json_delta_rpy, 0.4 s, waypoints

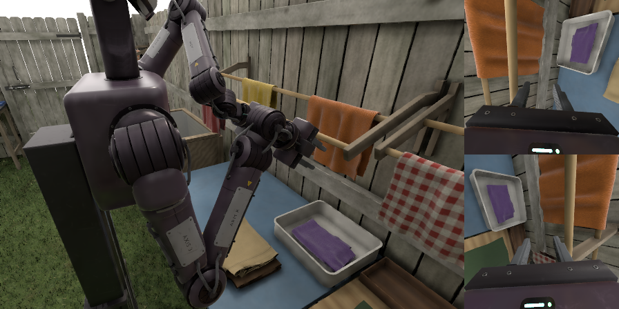R 485 -166 518, 80 9 -59, 59 6 81, 45. L 465 27 516, 81 8 -59, -58 -6 -81, 46. Base. Camera 63 -617 811, 34 83 -44, 92 -38 -1

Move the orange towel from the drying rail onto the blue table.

{"right": {"position": {"x": 17.5, "y": 1.1, "z": 101.9}, "rotation": {"roll": 1.1, "pitch": -12.6, "yaw": -0.6}}, "left": {"position": {"x": 20.4, "y": 0.5, "z": 103.9}, "rotation": {"roll": 1.6, "pitch": -12.2, "yaw": 0.3}}, "base": {"forward": -0.2, "left": 0.2, "turn_left": 0.0}}
